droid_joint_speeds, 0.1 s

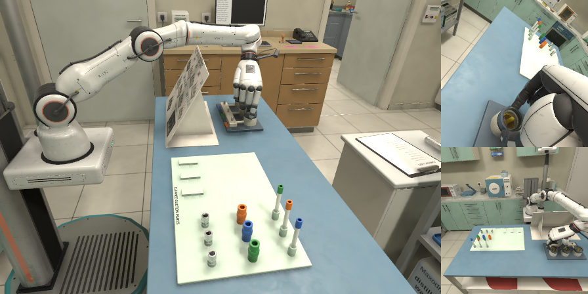R joints -18 55 41 -79 128 70, 745 87 70, -1 -1 -100, -18 -98 1, 27, tips 21 34 176, 21 100 178, 9 64 89, -14 61 79, -31 60 72. Torso joints 450. Base. Camera 440 -939 541, 15 84 -52, 99 -16 4

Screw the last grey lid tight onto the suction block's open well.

[0.00, 0.00, 0.00, 0.00, 0.00, 0.00, 0.80, 0.000, -0.021, 0.000, 0.000, 0.032, 0.000, 0.000, 0.000, 0.000, 0.000, 0.000, 0.000, 0.000, 0.000, 0.000, 0.000, 0.000, 0.000, 0.00]
